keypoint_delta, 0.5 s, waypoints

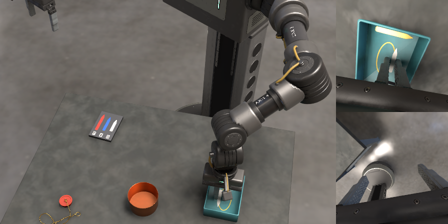R -415 1050 1349, 0 100 0, -74 0 67, 110. L 157 1259 794, 0 100 0, -98 0 22, 13. Camera 1275, 0 75 67, 100 0 0

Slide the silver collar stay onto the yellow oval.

R500500500500500499500500499 L514500497500501501500501501
